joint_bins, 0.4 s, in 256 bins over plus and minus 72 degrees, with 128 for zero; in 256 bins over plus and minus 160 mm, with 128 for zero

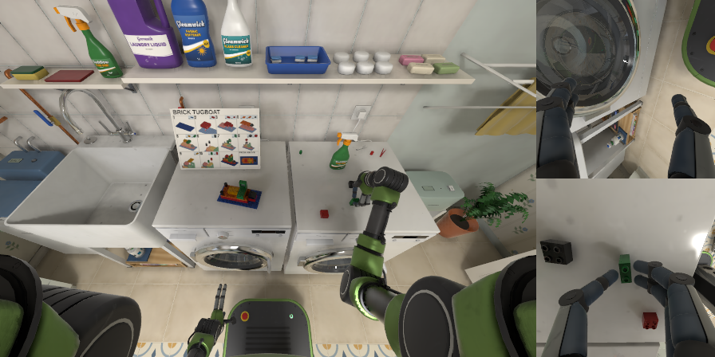R joints 24 13 108 18 -84 156, 548 -389 895, 0 0 -100, -100 -8 0, 20, tips 0 -19 146, 12 19 146, -12 19 146. L joints -7 -34 73 -2 -34 8, 202 220 512, 72 0 -69, -69 0 -72, 126, tips 0 75 145, 12 -74 147, -12 -74 147. Torso joints 595. Base. Head 0 52. Camera 107 0 1595, 62 0 -78, 0 -100 0

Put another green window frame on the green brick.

128 128 128 128 128 128 0 128 132 128 128 126 128 128 125 128 128 128 128 128 128 128 255 128 128 128 128 128 128 128 128 128 128 128 128 128 128 128
